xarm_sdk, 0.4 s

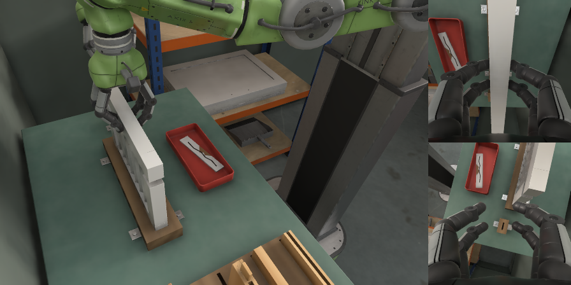R 538 -254 237, -13 49 -86, 97 24 0, 40, tips 18 -28 147, 18 28 146, -18 28 147, -18 -28 147. L 590 -43 221, 1 1 -100, 100 0 1, 23, tips 18 19 146, 18 -20 146, -18 -20 146, -18 19 145. Base. Camera 694 436 613, -40 -60 -69, -86 50 6
right.set_servo_cartesian([538.4, -253.9, 237.5, -179.8, -30.2, 104.0])
right.set_gripper_position(268)
right.move_thumb(18.4, -27.7, 146.7)
right.move_index(18.4, 28.1, 146.4)
right.move_middle(-18.4, 28.3, 147.1)
right.move_ring(-18.4, -27.8, 146.7)
left.set_servo_cartesian([589.6, -42.7, 221.2, 179.6, -0.5, 89.8])
left.set_gripper_position(154)
left.move_thumb(18.4, 19.3, 146.2)
left.move_index(18.4, -19.6, 145.6)
left.move_middle(-18.4, -19.8, 145.7)
left.move_ring(-18.4, 19.0, 145.4)
base.move(0.0, 0.0, 0.0)

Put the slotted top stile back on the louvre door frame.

right.set_servo_cartesian([538.6, -254.4, 237.4, -179.8, -30.2, 104.0])
right.set_gripper_position(269)
right.move_thumb(18.4, -27.0, 146.6)
right.move_index(18.4, 27.3, 146.4)
right.move_middle(-18.4, 27.5, 147.0)
right.move_ring(-18.4, -27.7, 146.7)
left.set_servo_cartesian([589.8, -42.2, 204.6, 179.6, -0.7, 89.8])
left.set_gripper_position(50)
left.move_thumb(18.4, 8.5, 142.3)
left.move_index(18.4, -5.4, 140.5)
left.move_middle(-18.4, -6.3, 141.5)
left.move_ring(-18.4, 4.6, 139.8)
base.move(0.1, 0.0, 0.0)
